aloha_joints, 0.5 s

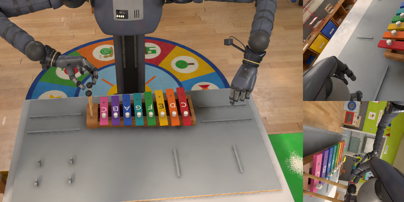R joints 49 81 -61 127 141 -30 -135, 443 -160 174, 73 50 -47, -51 85 10, 29, tips 14 23 125, 24 67 125, 7 68 125, -9 40 64, -21 39 57. L joints 107 79 -110 102 101 -50 -14, 521 375 140, 0 0 -100, -84 55 0, 14, tips 15 -27 124, 15 -68 126, 6 -43 74, -10 -40 66, -22 -39 59. Torso joints 634. Camera 1476 -10 1104, -70 6 -71, 7 100 1
[1.872, 1.379, -1.922, 1.786, 1.759, -0.875, -0.244, 0.15, 0.015, -0.027, 0.124, 0.015, -0.068, 0.126, 0.006, -0.043, 0.074, -0.010, -0.040, 0.066, -0.022, -0.039, 0.059, 0.864, 1.408, -1.062, 2.216, 2.454, -0.532, -2.363, 0.30, 0.014, 0.023, 0.125, 0.024, 0.067, 0.125, 0.007, 0.068, 0.125, -0.009, 0.040, 0.064, -0.021, 0.039, 0.057, 0.634]

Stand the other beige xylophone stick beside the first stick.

[1.871, 1.379, -1.922, 1.786, 1.760, -0.875, -0.244, 0.15, 0.015, -0.027, 0.124, 0.015, -0.068, 0.126, 0.006, -0.043, 0.074, -0.010, -0.040, 0.066, -0.021, -0.039, 0.059, 0.842, 1.487, -1.034, 2.262, 2.535, -0.540, -2.418, 0.34, 0.014, 0.022, 0.125, 0.024, 0.068, 0.125, 0.007, 0.070, 0.125, -0.010, 0.041, 0.063, -0.021, 0.039, 0.057, 0.634]
